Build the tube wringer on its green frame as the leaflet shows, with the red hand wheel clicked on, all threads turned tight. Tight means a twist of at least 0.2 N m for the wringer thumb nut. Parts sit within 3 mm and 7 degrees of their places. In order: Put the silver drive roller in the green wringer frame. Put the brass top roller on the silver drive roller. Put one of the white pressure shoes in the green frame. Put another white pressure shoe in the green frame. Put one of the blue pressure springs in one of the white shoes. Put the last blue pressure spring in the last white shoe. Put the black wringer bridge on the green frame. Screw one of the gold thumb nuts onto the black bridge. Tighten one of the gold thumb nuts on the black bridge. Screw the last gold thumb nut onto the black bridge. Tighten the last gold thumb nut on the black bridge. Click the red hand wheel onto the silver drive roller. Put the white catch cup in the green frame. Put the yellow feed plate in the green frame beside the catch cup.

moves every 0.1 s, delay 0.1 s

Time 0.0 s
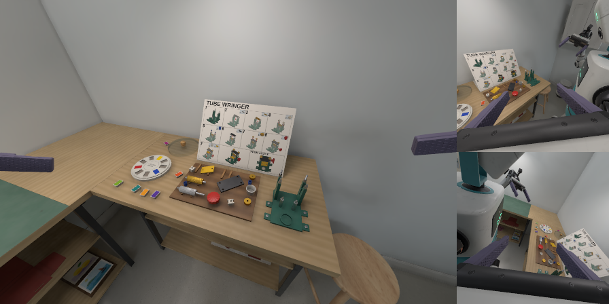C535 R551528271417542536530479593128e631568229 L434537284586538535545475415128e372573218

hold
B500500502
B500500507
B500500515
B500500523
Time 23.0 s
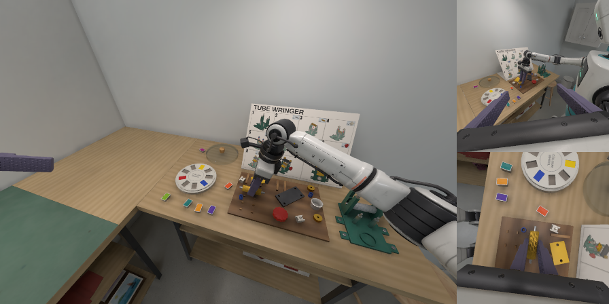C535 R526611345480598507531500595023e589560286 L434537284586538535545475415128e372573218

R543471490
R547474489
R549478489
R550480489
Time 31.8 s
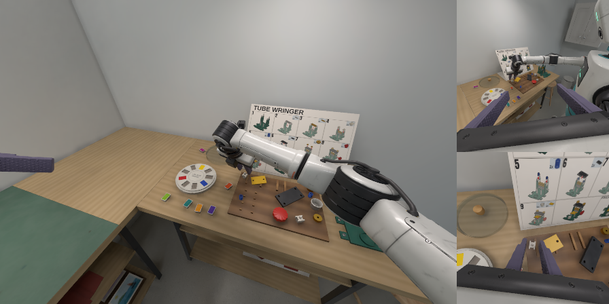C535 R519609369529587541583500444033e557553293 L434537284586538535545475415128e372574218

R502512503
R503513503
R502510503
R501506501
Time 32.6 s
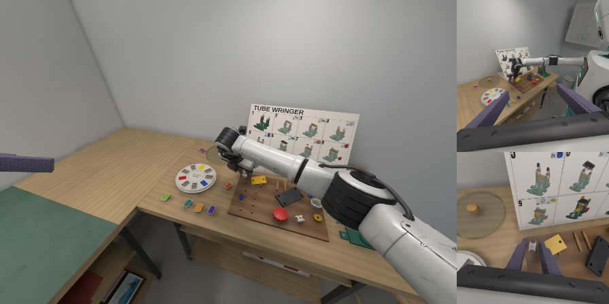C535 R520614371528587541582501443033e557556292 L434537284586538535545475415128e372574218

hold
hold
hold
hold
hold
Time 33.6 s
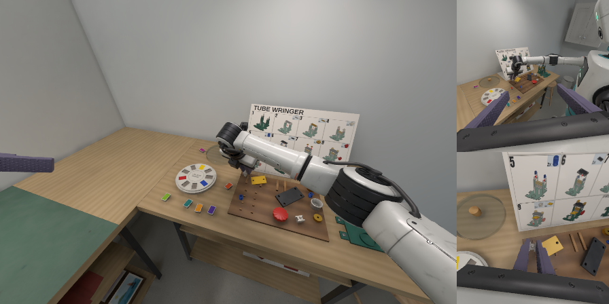C535 R523608369526588539582500443017e562553293 L434537284586538535545475415128e372574218

R534476482489497507500
R539476479489497507500
R542475478491497505500
R543476478492496504500
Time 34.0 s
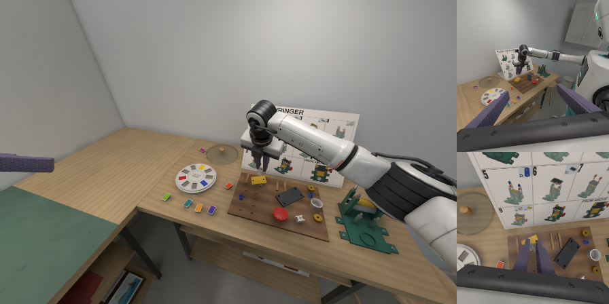C535 R539598361516595528585501448017e581550291 L434537284586538535545475415128e372574218

R543478478493496503500
R544479479494496502500
R545479479495497502500e538484483
R545480479496497502500e541477478
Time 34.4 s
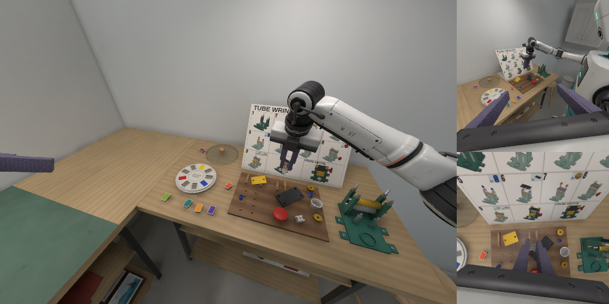C535 R558588351510597521588501453017e599545284 L434537284586537535545475415128e372574218

R546481478497496501500e539481475
R546482479498496500500
R546484479500496499500
R547485480501497499500
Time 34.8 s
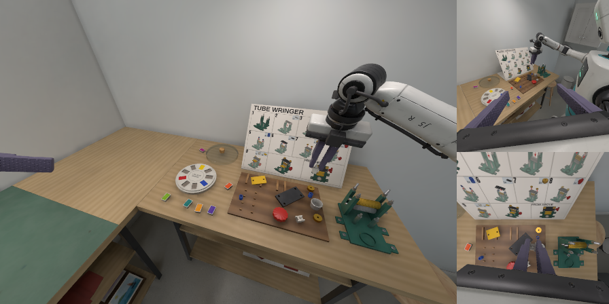C535 R578580342509598520591501458017e615540272 L434537284586538535545475415128e372574218

R548487480502497499500
R548489480503496498500
R548493480505496497500
R549497480506497497500
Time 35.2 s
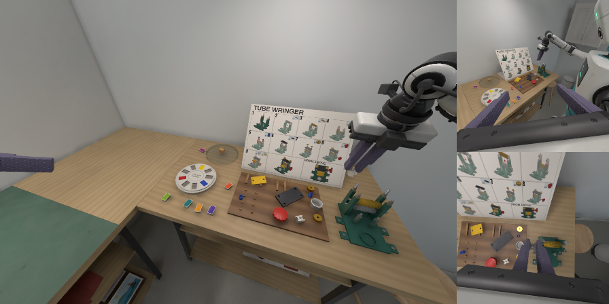C535 R599575333510596526593500463017e628539256 L434537284586538535545475415128e372574218

R549503481507497497500
R546511482508496497500
R537522487510496497500
R528531491511497496500
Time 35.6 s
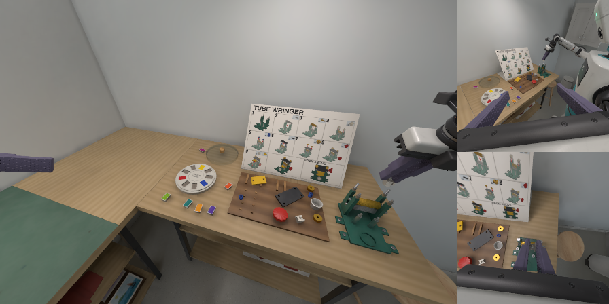C535 R619580326512591539595500469017e636541233 L434537284586538535545475415128e372574218

R516529495509498497500
R506522499506499498500
R501514501
R500507500
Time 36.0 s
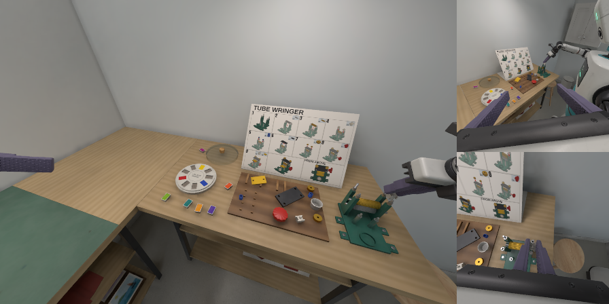C535 R623590325515587548596500470017e638542223 L434537284586538535545475415128e372574218

R500502500
R500501500
hold
hold
hold
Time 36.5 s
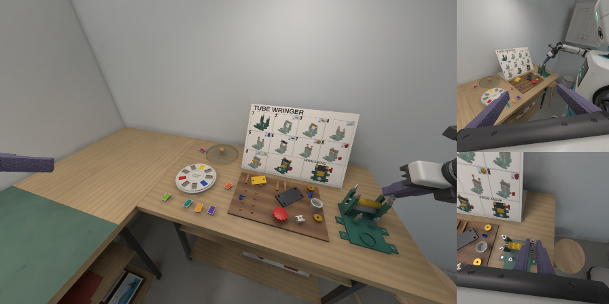C535 R623591325515587547595500470017e638542222 L434537284586538535545475415128e372574218

R500501500501500500500
R500503500
R501505500501500500500
R501507499
R500507499
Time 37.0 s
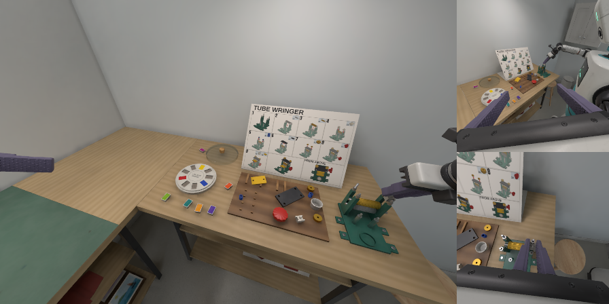C535 R623593325515586549596500470017e638542221 L434537284586538535545475415128e372574218

R500505500
R499504500
hold
R498502501
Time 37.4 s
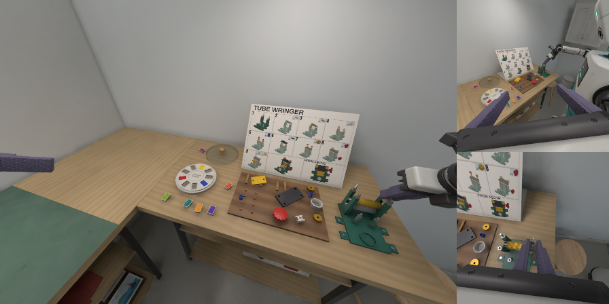C535 R623595325515586549595500470017e638542221 L434537284586538535545475415128e372574218

R498503501
R499505500
R499507500
R500508500500500501500
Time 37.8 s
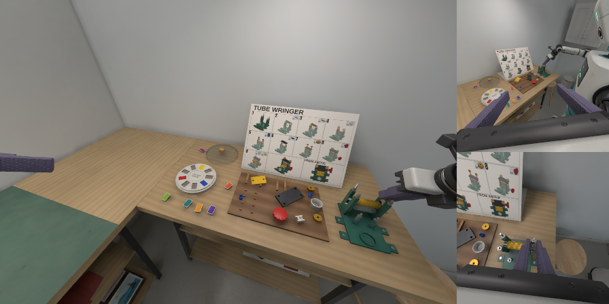C535 R623596325515586549595500470017e638542221 L434537284586538535545475415128e372574218

R500507500
hold
hold
hold
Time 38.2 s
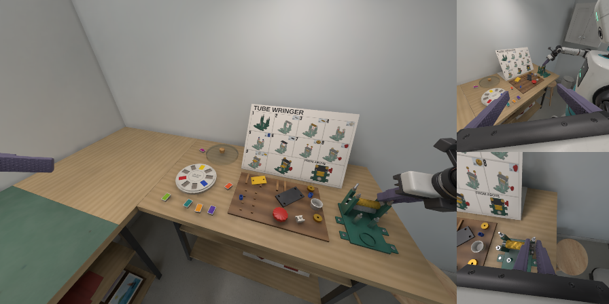C535 R623599325515586549595500470017e638542221 L434537284586538535545475415128e372574218

hold
hold
R500500500500500500510
hold
hold
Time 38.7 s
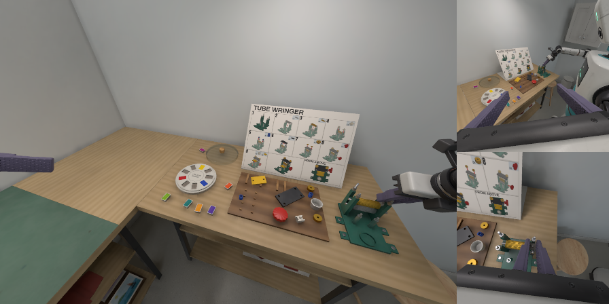C535 R623599325515586548595500470025e638542221 L434537284586538535545475415128e372574218

hold
R500498500
R500490500
R498481500500501500500
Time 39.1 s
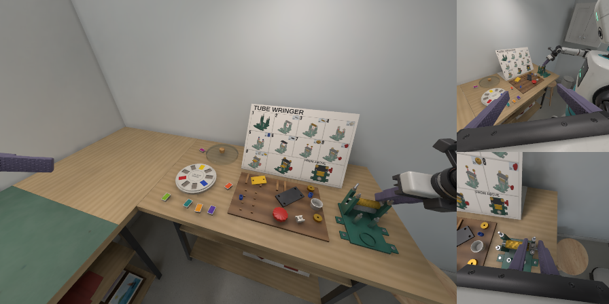C535 R623597325515586549595500470027e638542221 L434537284586538535545475415128e372574218

R490477499500505500500
R480478498499511500505
R471486498499515500500
R465497498498517501500
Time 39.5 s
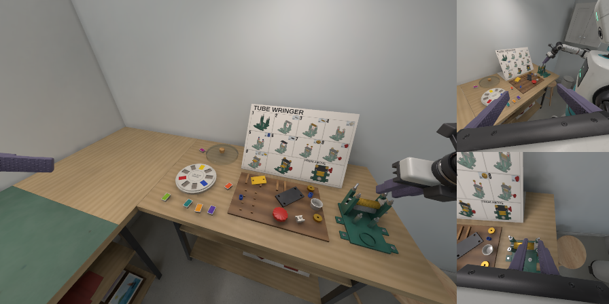C535 R615588324521587545590500457027e637543229 L434537284586538535545475415128e372574218

R463503497499519501500
R462506497499519500500
R462508497499519500500
R462509496498519501500e478507546
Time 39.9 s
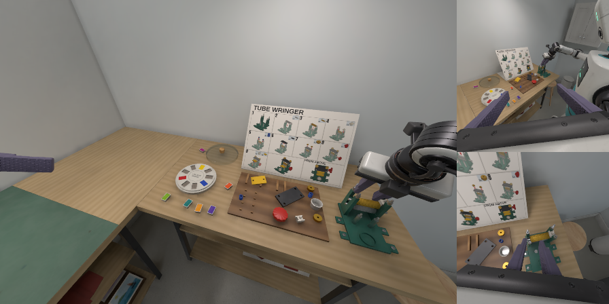C535 R598591323532587536574500433032e631548249 L434537284586538535546475415128e372574218

R462510496498519501500e477499543
R462512496499519501500e474495541
R463513496499519501500e472493538
R463514496499518502500e470491535
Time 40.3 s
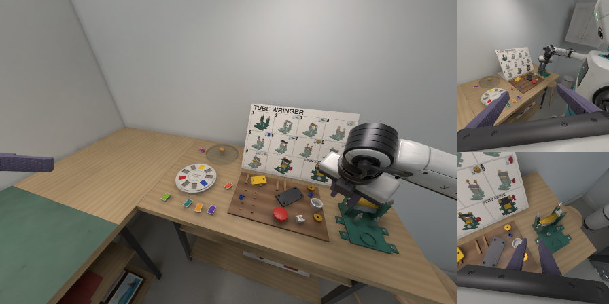C535 R582595321540588524552500415032e619546267 L434537284586538535546475415128e372573218

R463515496500518502500e470491531
R464516496500519502500e468490529
R465517496499518502500e468489526
R468519497499517502500e471492521
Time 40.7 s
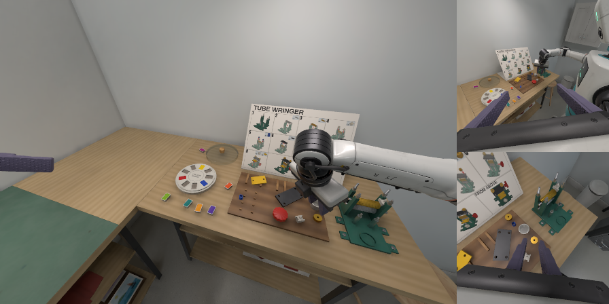C535 R566602319543589512527500404032e605542280 L434537284586538535546475415128e372573218

R479518498500512501500e479493514
R489516499500506501500e489493507
R496509500
hold
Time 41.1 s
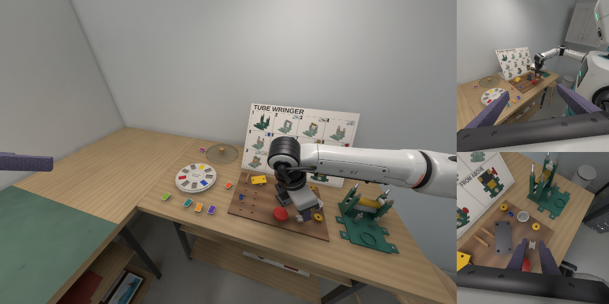C535 R560609319544590506515500401032e599540284 L434537284586538535545475415128e372573218

hold
hold
R501506500e501498500
R503513500e501494499
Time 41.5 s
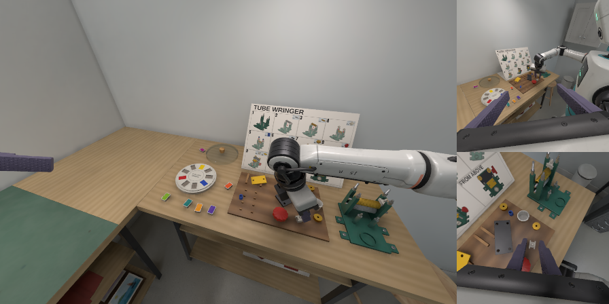C535 R560610319543590507515500401032e599540284 L434537284586538535545475415128e372574218

R504515501500501500500e500497500
R503512501
R501507500
hold
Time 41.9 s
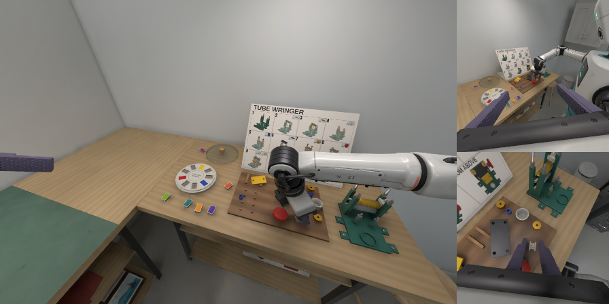C535 R561615319543590506515500401032e599539284 L434537284586538535545475415128e372573218

R500500500
R500500500500500500468
hold
hold
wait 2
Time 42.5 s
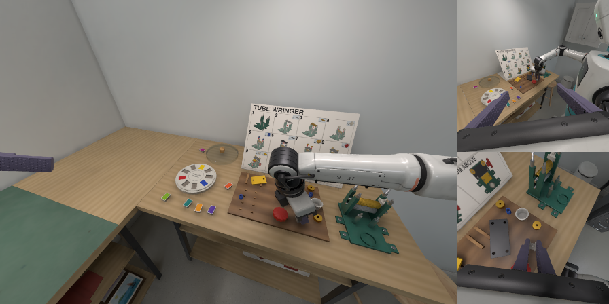C535 R561615319543590506515500401017e599539284 L434537284586538535545475415128e372573218

hold
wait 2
R501492500500499500500
R503484501500497500500
R509480503500492501500
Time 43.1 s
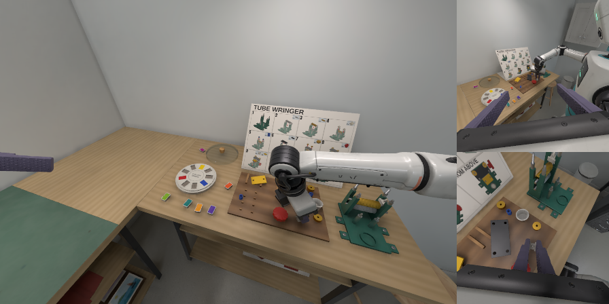C535 R562611319543590507517500401017e600538283 L434537284586538535545475415128e372573218

R516479505500487500500
R520479506500484500500
R521481506500482500500
R521482506500482500500
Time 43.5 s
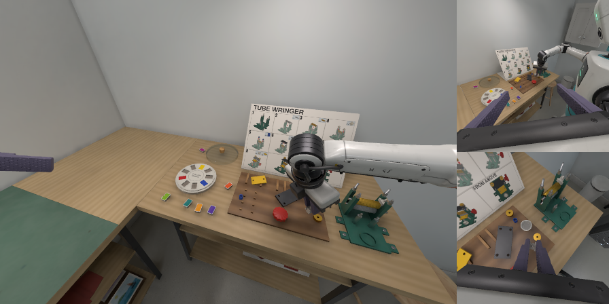C535 R570603322540590517539500408017e609532276 L434537284586538535545475415128e372573218

R522483507500483499500
R523484507500483500500
R524484507500483500500
R524485506500483500500
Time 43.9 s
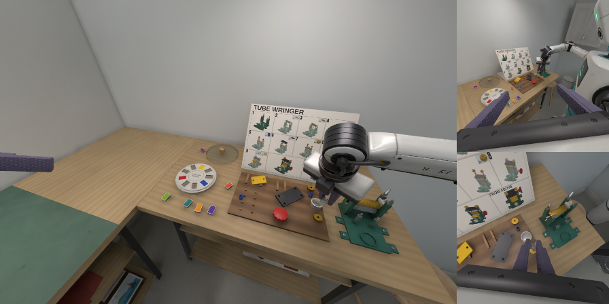C535 R580595325534590527562500421017e620530266 L434537284586538535545475415128e372573218

R523486506500482500500
R524487507500482500500
R524487507500483500500
R525489506500483500500
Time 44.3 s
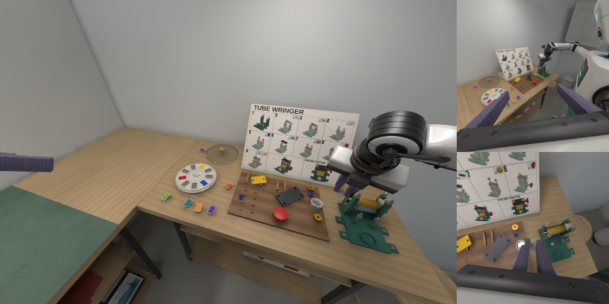C535 R590589327525590535580500441017e628530253 L434537284586538535545475415128e372573218

R526491506500482499500
R526495507501483499500
R524501506501484500500e509502476
R517508504500487500500e506502483
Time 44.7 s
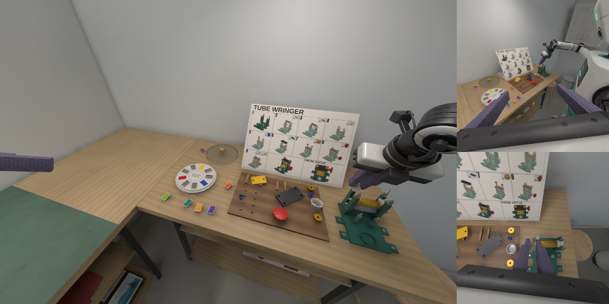C535 R601587330516590541593500463017e634531241 L434537284586538535545475415128e372573218

R508512502500492500500e503506492
R503511501e501506498
R501506500500499500500e500500499
R500502500e500500500
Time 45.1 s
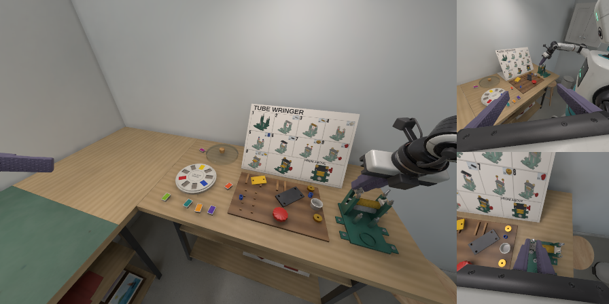C535 R603592331513590542595500470017e635533239 L434537284586538535545475415128e372574218

hold
R500501500
hold
hold
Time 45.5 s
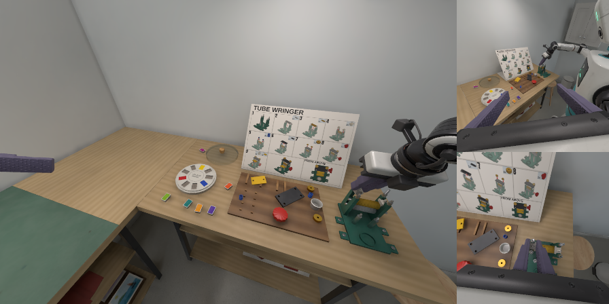C535 R603592331513590542595500470017e635534239 L434537284586538535545475415128e372574218

hold
R500502500
R500504500501500499500
R501506500
R501506500
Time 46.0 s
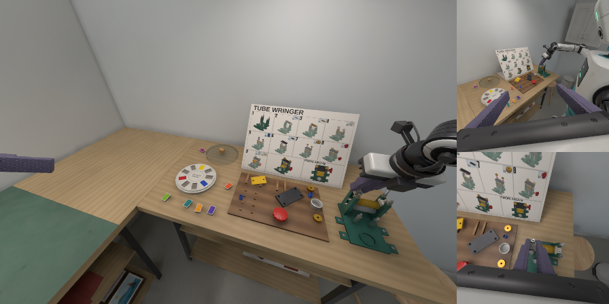C535 R603594331514589542595500470017e635534239 L434537284586538535545475415128e372574218

R501506499
R500506499
R499504500
R498503501
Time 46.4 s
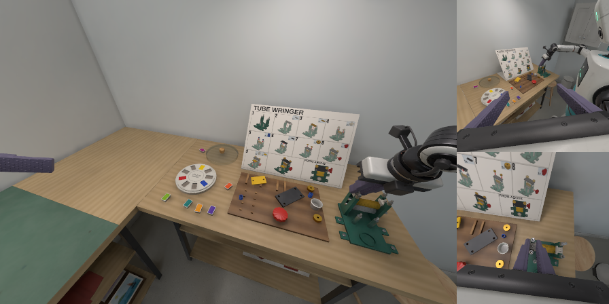C535 R604596331514589543595500470017e635535239 L434537284586538535545475415128e372574218

R498503501
R498504501
R499504500
R500507500
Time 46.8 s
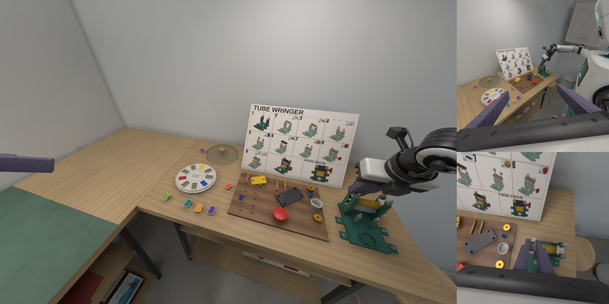C535 R603597331514590542595499470017e635535239 L434537284586538535545475415128e372574218

R500508500
R500507500
hold
R500501500
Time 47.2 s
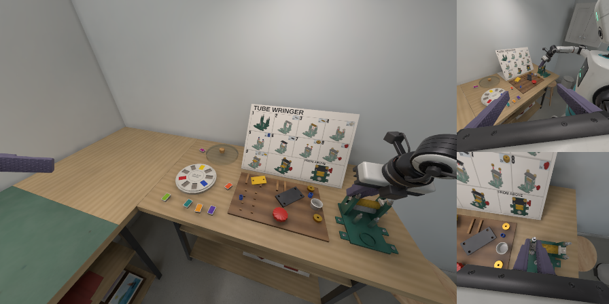C535 R603600331514590542595500470017e635536239 L434537284586538535545475415128e372574218

hold
hold
R500500500500500500510
hold
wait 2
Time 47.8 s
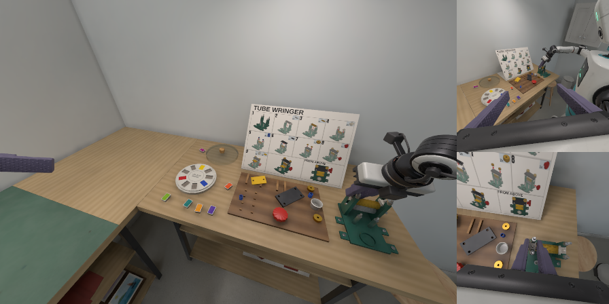C535 R603600331514590542595500470027e635536239 L434537284586538535545475415128e372574218

R500494500
R500485500
R493476501500499500500
R482469501500498500500
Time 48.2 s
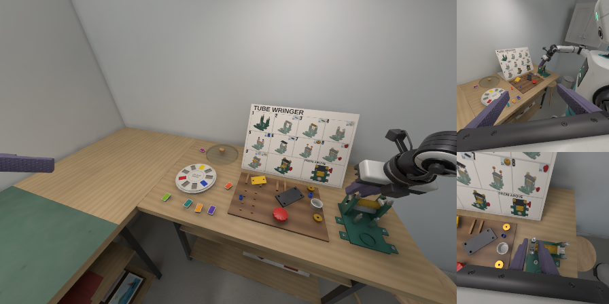C535 R603596331514589543595500470027e635534239 L434537284586538535545475415128e372574218

R467472503501497500500e492486518
R453483505501496500500
R446496505501496500500
R445503505501496500500
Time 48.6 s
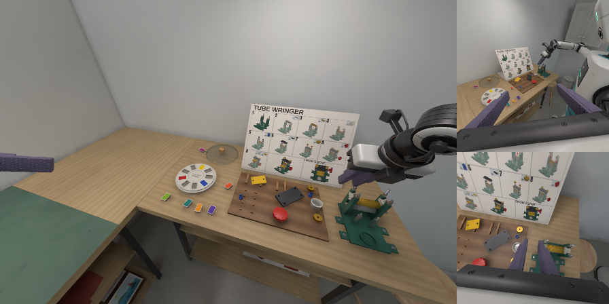C535 R587586332511589544597500475027e630529250 L434537284586538535545475415128e372573218

R445507506501496500500
R445509506501495500500e474493537
R445511505501495500500
R446513505501495500500
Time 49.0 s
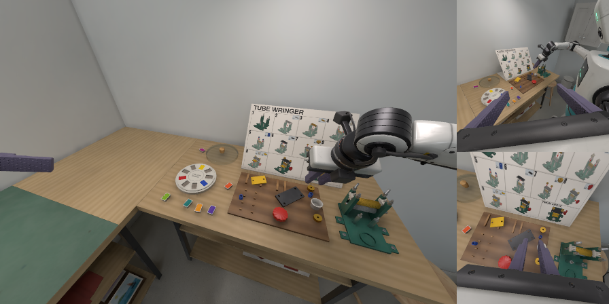C535 R563589335509588546598500482027e619527266 L434537284586538535546475415128e372573218

R446514506501495500500
R447515506501496501500
R447517505501496501500
R448518506502495500500e459506527
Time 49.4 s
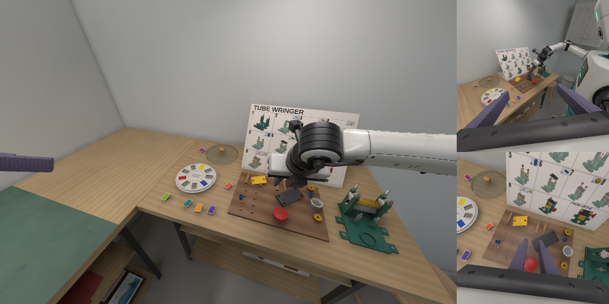C535 R539595337506588548599500488027e603530281 L434537284586538535546475415128e372573218

R449520506502495500500e460506523
R452521506501495501500
R462521505501496501500
R477517505
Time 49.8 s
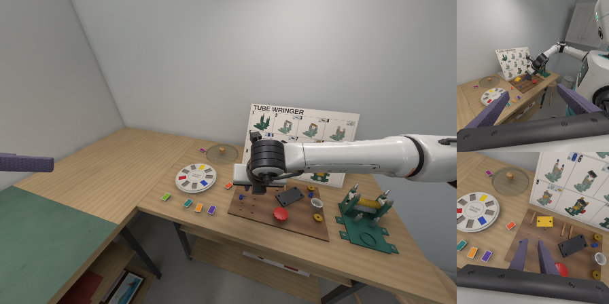C535 R517604340503587549600500495027e586534290 L434537284586538535546475415128e372573218

R489512504
hold
R500501500
R500500500
